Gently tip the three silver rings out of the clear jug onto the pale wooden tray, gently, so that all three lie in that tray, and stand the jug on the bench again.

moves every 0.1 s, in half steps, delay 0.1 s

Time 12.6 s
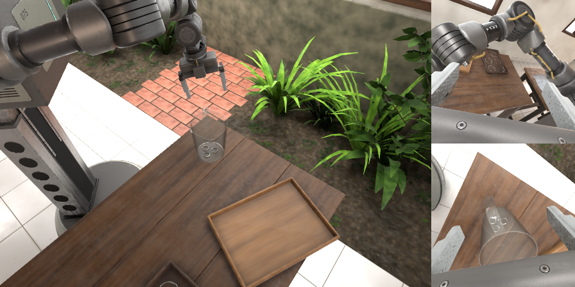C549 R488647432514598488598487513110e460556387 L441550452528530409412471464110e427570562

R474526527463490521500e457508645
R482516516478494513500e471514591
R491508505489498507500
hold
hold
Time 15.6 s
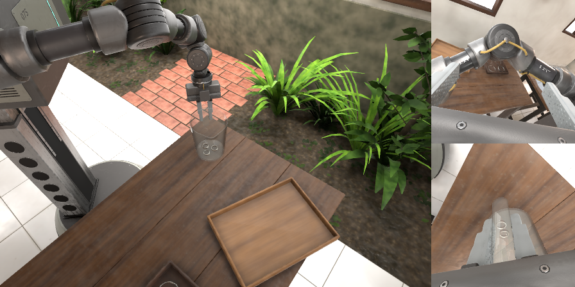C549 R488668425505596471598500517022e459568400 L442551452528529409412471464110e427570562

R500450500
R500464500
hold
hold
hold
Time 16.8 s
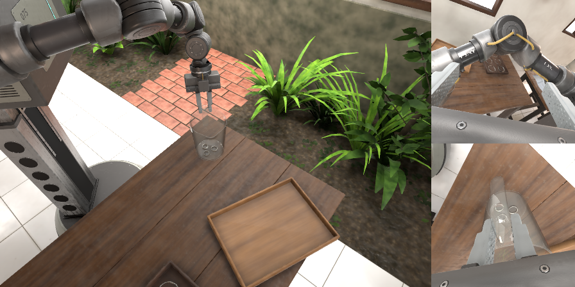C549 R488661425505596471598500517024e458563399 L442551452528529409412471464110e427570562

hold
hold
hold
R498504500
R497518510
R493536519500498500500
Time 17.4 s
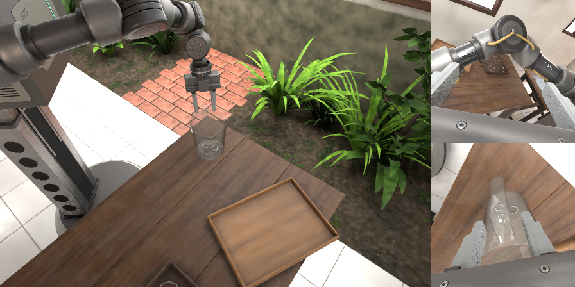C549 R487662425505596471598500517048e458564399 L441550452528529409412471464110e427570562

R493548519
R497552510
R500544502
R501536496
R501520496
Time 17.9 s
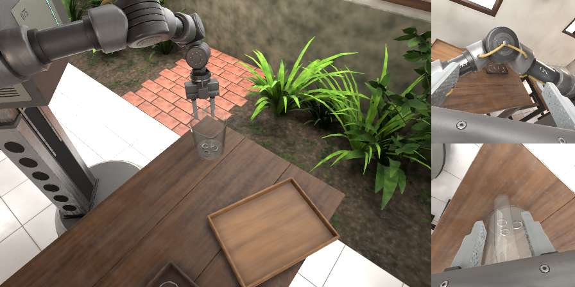C549 R487672428505596471598500518048e458572403 L442551452528530409412471464110e427570562

hold
hold
R500498500500500500460
R500498500500500500460
R500498500500500500460
R500500500500500500462
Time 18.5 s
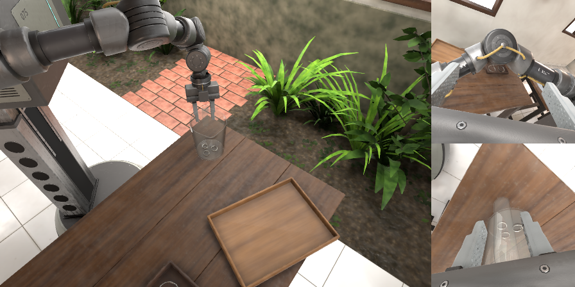C549 R487673427505596471598500518031e458573403 L441550452528529409412471464110e427570562

hold
hold
R500498500
R500486500
R500472500
R500456498
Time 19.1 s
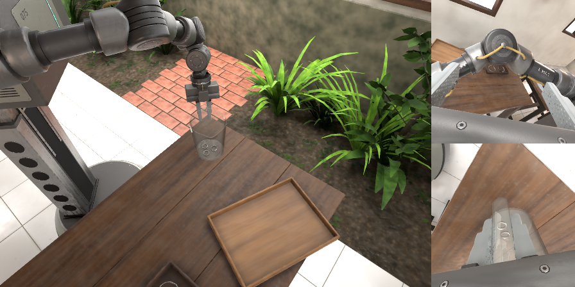C549 R487672427505596471598500518022e458571402 L442551452528529409412471464110e427570562

R498448500
R498448500
R498454500
R500472498
hold
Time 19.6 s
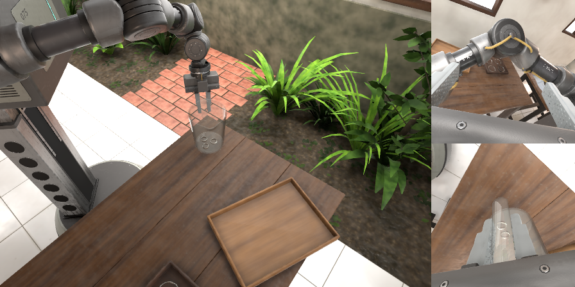C549 R486662427505596471598500518022e458563401 L441550452528529409412471464110e427570562

hold
R500498500
hold
R508494489502502498500
R523490469506508499500
R547482442512516500500
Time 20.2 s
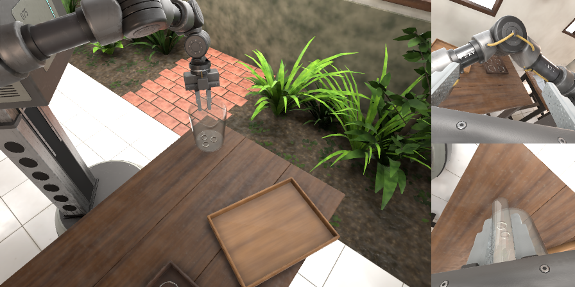C549 R488660425505596473599499517022e459563398 L441550452528529409412471464110e427570562

R564478418518524503500
R578472402524530501500
R583468399528532500500
R585466397531534498500
R585466397531534496500
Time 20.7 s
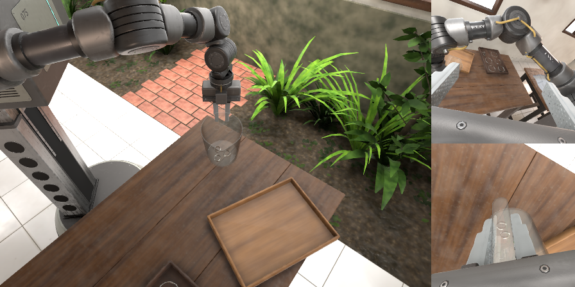C549 R506654405500600492600499494022e462560372 L442551452528530409412471464110e427570562

R588466395533536495500
R589468397536536491500
R589468397538538489500
R589470397538538485500
R585472401539538481500
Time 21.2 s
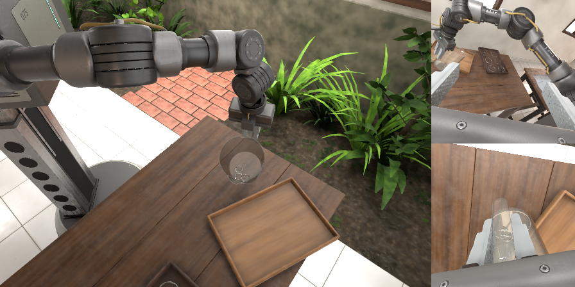C549 R527647381508597521593500464022e461564349 L442551452528530409412471464110e427570562

R582476407542538478500
R577478412542536476500
R570484419540534473500
R563490428541532469500
R556494435541530467500
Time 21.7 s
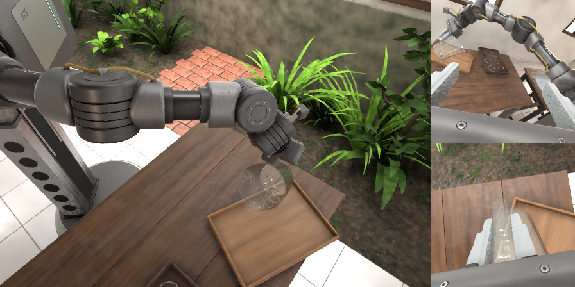C549 R544643360536581546579499439022e455574329 L442551452528530409412471464110e427570562

R547500442542526463500
R537504451540524461500
R526510461538518461500
R516512472536514463500
R506514483531508466500
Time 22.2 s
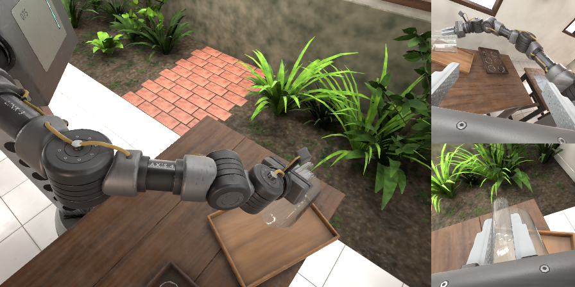C549 R553644348565550558567499426022e444593313 L442550452528530409412471464110e427570562

R499514490527504469500
R491510493522500475500
R483504490517500480500
R482498487512500486500
R482494487510500487500
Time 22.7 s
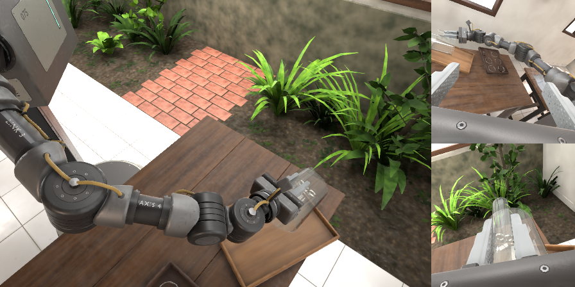C549 R551647345573526563565499424022e437606309 L442551452528530409412471464110e427570562

R485492490510500489500
R485494492510500489500
R489492492512500490500
R489494492510500489500
R489492492510500489500
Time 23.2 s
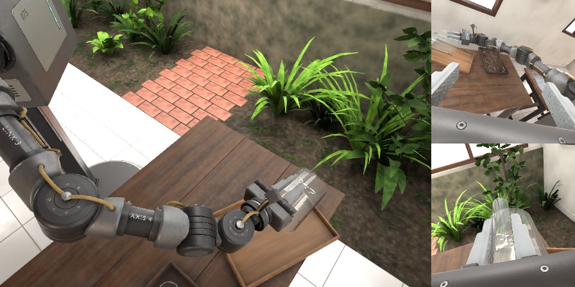C549 R548645343575515565565500424022e434610307 L442551452528530409412471464110e427570562

R491492493510500487500
R489494492510500489500
R491494493510500489500
R491494493510500489500
R491494493510500489500
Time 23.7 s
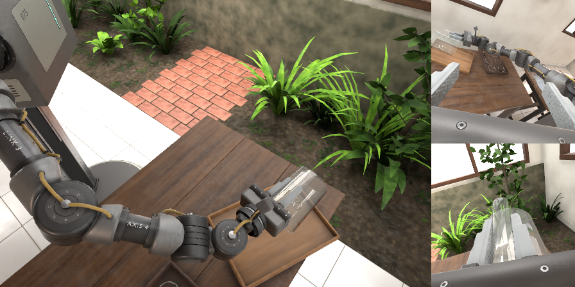C549 R546644341576504565565500424022e431615308 L442551452528530409412471464110e427570562

R491494495510500489500
R491494493510500489500
R491494493510500487500
R491494493510500487500
R489496492510500489500
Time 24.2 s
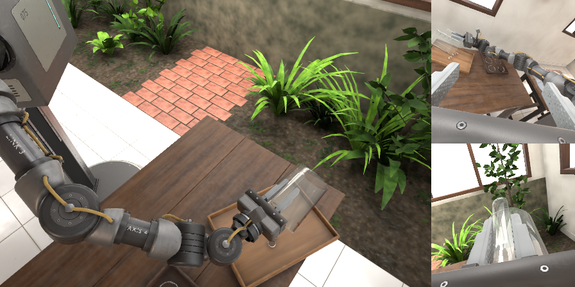C549 R544643339575492565565499424022e430621310 L442551452528530409412471464110e427570562

R489496492510500489500
R491498493507500491500
R494498497
hold
hold
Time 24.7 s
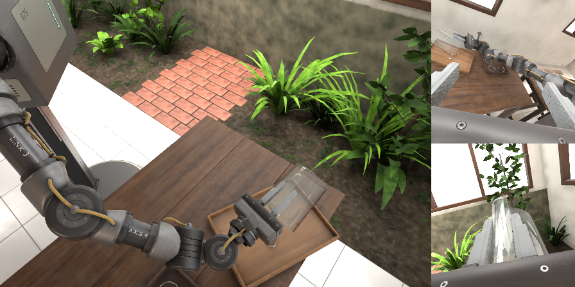C549 R542643338575485565565499424022e430624312 L442551452528530409412471464110e427570562

hold
R500486502493500507500
R499474504485500518500
R497466510473500531500
R489476521466498540500
R481494532461500545500
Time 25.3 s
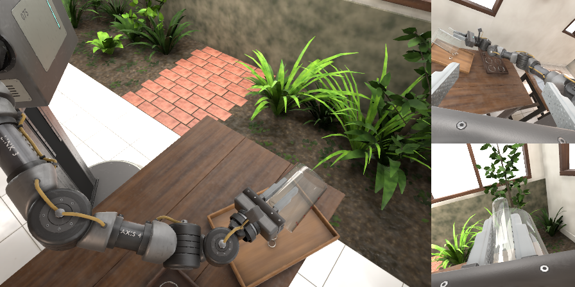C549 R542639339576502565565500424022e427609301 L442551452528530409412471464110e427570562

R474514543461500547500
R468520558461498547500
R462514569459494547500
R454502580459490547500
R447494591459486545500
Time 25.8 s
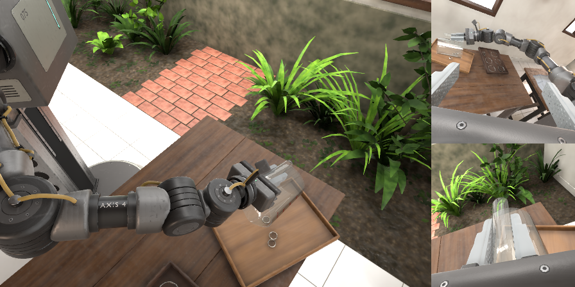C549 R535641351565550558567500425022e430590298 L442551452528530409412471464110e427570562

R440492607458482542500
R437496614458478541500
R435504620458476539500
R434510626458476537500e585442613
R433518628459474533500e583446631
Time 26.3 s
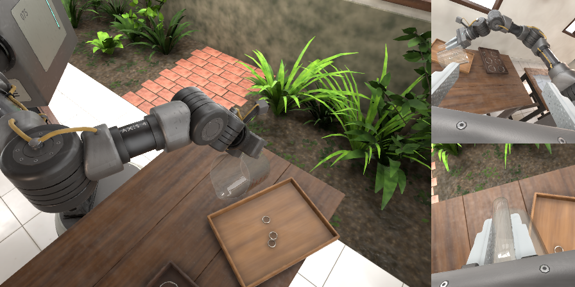C549 R521641375535584542577500437022e447575315 L442551452528530409412471464110e427570562

R434522626460474529500
R434526624460472527500
R434530624460472525500e556462674
R435538620458470522500e542454692
R438544612455470520500e524460714
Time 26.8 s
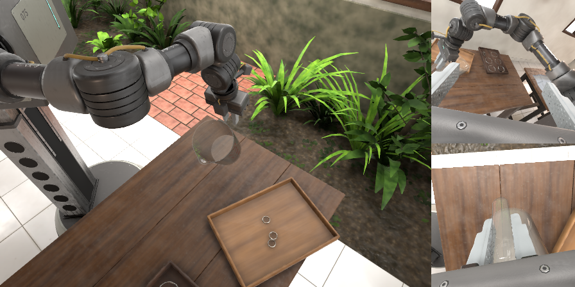C549 R506647404508598516589500455022e462565353 L442551452528530409412471464110e427570562

R446556599453468518500e505482721
R454568584451466515500
R468580558456468512500
R479582535460472509500
R490572513475482505500
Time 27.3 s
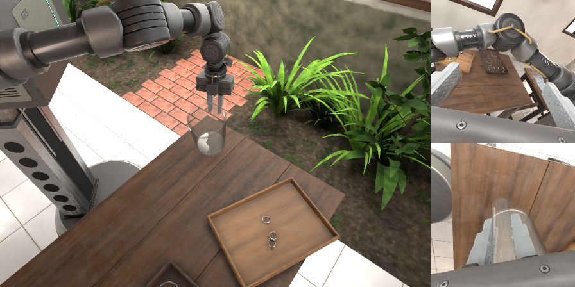C549 R495663424496598479598500480022e459571400 L441550452528529409412471464110e427570562

R495554505
R498536498
R498522498
hold
hold
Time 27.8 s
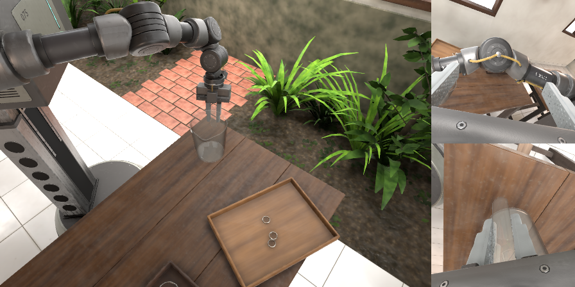C549 R494673425496596472599500485022e457579406 L442550452528530409412471464110e427570562

hold
hold
hold
R500500500500500500524
hold
hold
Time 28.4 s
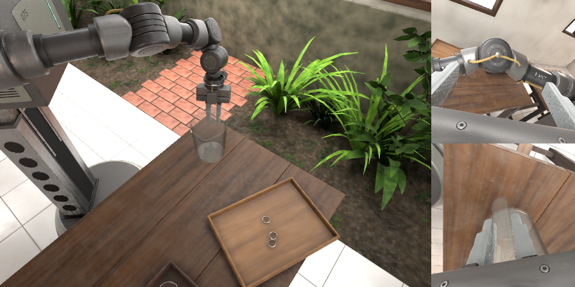C549 R494673425496596472599500485031e457579406 L441551452528530409412471464110e427570562

hold
hold
hold
R500486500500500500540
R500464500500500500540
R500432500500500500540
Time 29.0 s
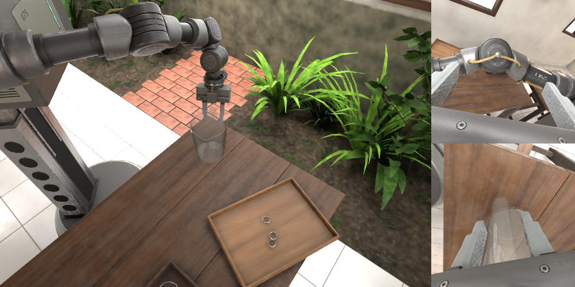C549 R494671425496596471599500485051e457577406 L442551452528529409412471464110e427570562

R498406502500500500540
R492388499500500500540e494404485
R482382496500500500530e491394480
R465388487e486386468
R447404478e484388453
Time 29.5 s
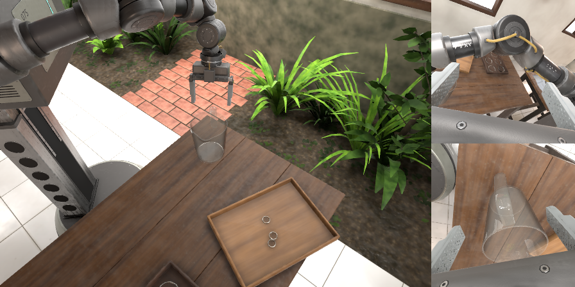C549 R491646424497596472599499486110e456555401 L441550452528529409412471464110e427570562

R437428473e483404449
R441452472
R458474480
R479490491
hold
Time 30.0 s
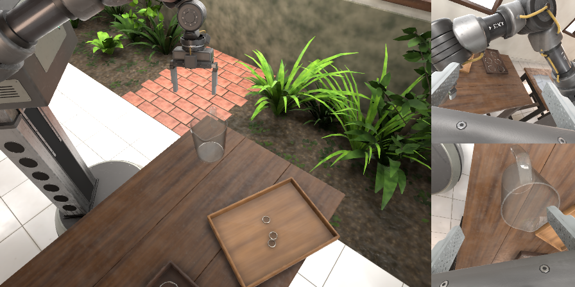C549 R480635419497596472599499486110e453541392 L441550452528529409412471464110e427570562

hold
hold
hold
hold
hold
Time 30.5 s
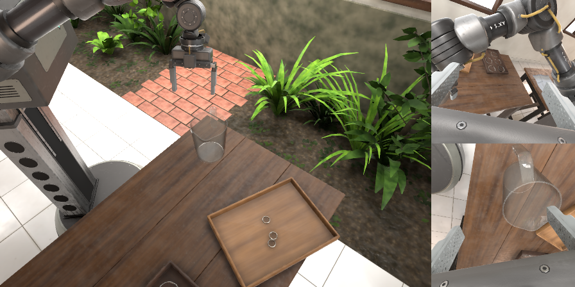C549 R480636419496596472599500485110e453541392 L441550452528529409412471464110e427570562

hold
hold
hold
hold
hold
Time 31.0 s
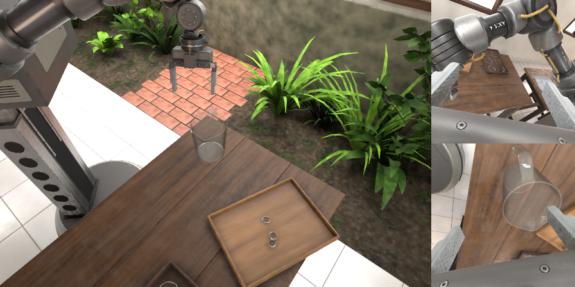C549 R480636419496596471599500485110e453541392 L441550452528529409412471464110e427570562

hold
hold
hold
hold
hold
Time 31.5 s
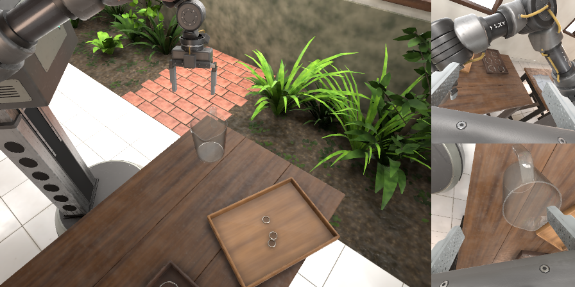C549 R480636419496596471599500485110e453541392 L441550452528529409412471464110e427570562

done
